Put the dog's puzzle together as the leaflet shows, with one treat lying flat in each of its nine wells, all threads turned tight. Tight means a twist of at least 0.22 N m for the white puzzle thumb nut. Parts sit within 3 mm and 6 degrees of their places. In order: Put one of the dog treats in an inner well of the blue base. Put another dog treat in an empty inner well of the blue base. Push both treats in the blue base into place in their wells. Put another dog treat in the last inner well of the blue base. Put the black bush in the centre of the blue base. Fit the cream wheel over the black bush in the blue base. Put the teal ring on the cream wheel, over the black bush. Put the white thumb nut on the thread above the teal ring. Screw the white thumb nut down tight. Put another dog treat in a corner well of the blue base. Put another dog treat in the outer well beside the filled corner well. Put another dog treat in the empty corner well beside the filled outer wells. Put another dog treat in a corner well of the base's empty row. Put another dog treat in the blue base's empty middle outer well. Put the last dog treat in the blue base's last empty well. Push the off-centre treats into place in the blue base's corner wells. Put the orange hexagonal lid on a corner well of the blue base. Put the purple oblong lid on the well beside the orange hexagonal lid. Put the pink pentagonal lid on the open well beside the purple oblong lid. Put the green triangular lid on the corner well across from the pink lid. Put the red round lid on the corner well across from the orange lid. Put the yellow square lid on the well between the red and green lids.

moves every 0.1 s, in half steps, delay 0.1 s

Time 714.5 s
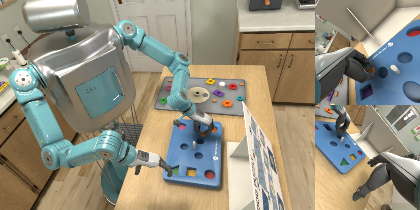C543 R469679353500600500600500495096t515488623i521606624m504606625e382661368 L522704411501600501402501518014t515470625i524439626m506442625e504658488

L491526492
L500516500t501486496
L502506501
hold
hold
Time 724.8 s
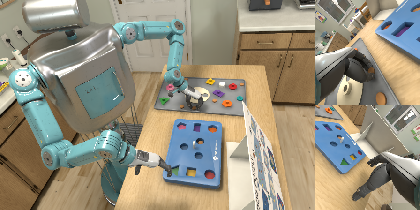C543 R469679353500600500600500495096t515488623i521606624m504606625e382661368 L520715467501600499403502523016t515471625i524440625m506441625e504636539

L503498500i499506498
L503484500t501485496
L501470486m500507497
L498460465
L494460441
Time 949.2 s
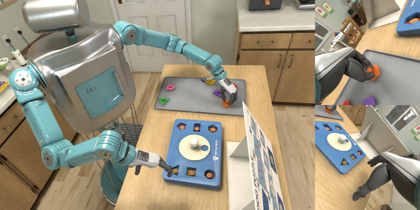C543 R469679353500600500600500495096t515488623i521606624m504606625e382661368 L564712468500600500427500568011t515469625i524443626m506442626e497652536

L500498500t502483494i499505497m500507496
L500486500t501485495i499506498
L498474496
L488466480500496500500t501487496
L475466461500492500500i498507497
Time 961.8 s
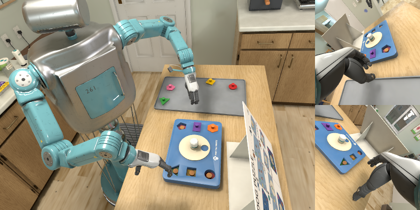C543 R469679353500600500600500495096t515488623i521606624m504606625e382661368 L516694462501600496475504597025t515473624i524433625m506433625e491636553

L473500609504520498500e386530552
L467504607504520501500e377548534
L459508604503520503500e376554516
L453510599503520503500e382550502
L447512596504522501500e390546490
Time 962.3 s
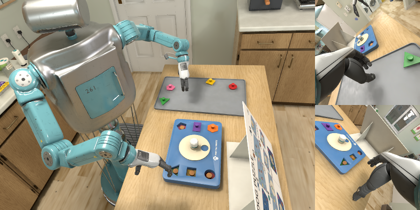C543 R469679353500600500600500495096t515488623i521606624m504606625e382661368 L507694490501600497493503600025t515473624i524433625m506433625e460646564

L444516594504522501500e396546479
L441520589503520503500e405538474
L441526579503518503500e419528473
L450532562503514503500e438520475
L463536542502510504500e460512483
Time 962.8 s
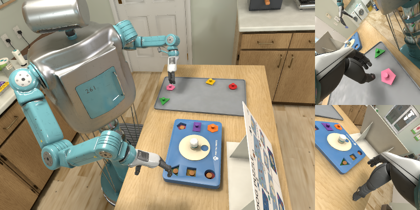C543 R469679353500600500600500495096t515488623i521606624m504606625e382661368 L493699513502600499511501599025t515473624i524433625m506433625e434655559

L479524519
L492510506
hold
hold
L500506497i500501500m500501500
L501528496t500495500i500505500m500505500
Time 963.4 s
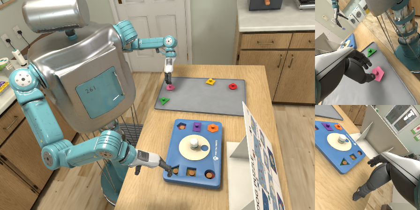C543 R469679353500600500600500495096t515488623i521606624m504606625e382661368 L489703517500600500514500599025t515473624i524433625m506433625e428657557

L501548496
L500544497t500495500i500506500m500505500
L501528498t500495500i500506500m500505500
L500512500t500495500i500506500m500505500
L500504500t500501500i500506500m500505500
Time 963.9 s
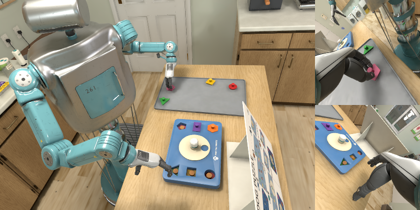C543 R469679353500600500600500495096t515488623i521606624m504606625e382661368 L489712516500600500514500599014t515468625i524440626m506439626e428659555

Lt500498499i500502499m500501499
Lt501492497i499503498m500503498
Lt502484495i499504497m500504497
L500498500t502482494i498507497m500506497
L501486498t501485495
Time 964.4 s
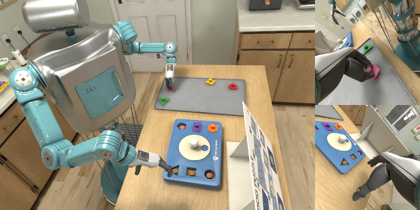C543 R469679353500600500600500495096t515488623i521606624m504606625e382661368 L489712516500600500514500599008t515466624i524443625m506442625e428659555

L504474495
L513468477
L524466458
L535470435500498500500
L540474419500496500500
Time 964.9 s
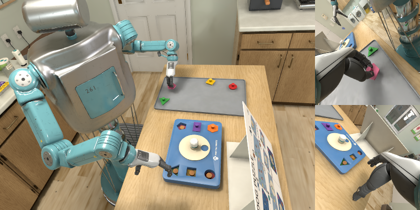C543 R469679353500600500600500495096t515488623i521606624m504606625e382661368 L492706511500600500514500599007t516464624i524443625m507442625e432659556

L539478408500494500500
L537482404498492499500
L531484402498490499500e566534463
L525486399500488500500e562534455
L518490396500486500500e558532451
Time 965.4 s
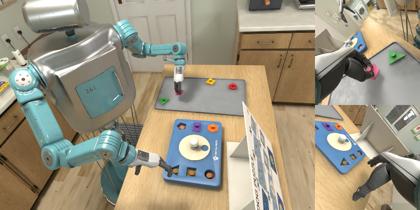C543 R469679353500600500600500495096t515488623i521606624m504606625e382661368 L502700488500600500508500600007t516464624i524443625m507442625e450667551

L513492395498486499500e553530448
L506494394498484499500e544534440
L499494393498482499500
L491498394498480499500
L486502396497478500500
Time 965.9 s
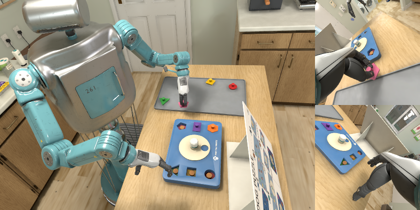C543 R469679353500600500600500495096t515488623i521606624m504606625e382661368 L505698460500600501494499600007t516464624i524443625m507442625e465675535

L481506402497478500500
L478512410498480499500e489532422
L480520430498484499500
L485526452500488500500
L491518477
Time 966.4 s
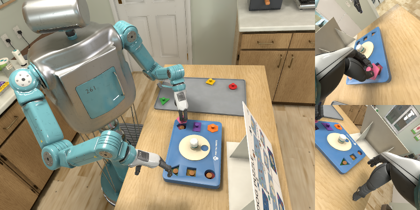C543 R469679353500600500600500495096t515488623i521606624m504606625e382661368 L501701435500600500476500597007t516464624i524443625m507442625e466683516

hold
L500502500
hold
hold
hold
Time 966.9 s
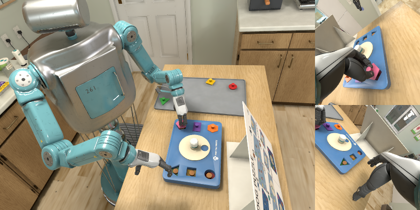C543 R469679353500600500600500495096t515488623i521606624m504606625e382661368 L499703432500600500473500596007t516464624i524443625m507442625e464684513

L499504504493508499500
L498510506488514498500
L499514504491510498500
L500514500
L500514500
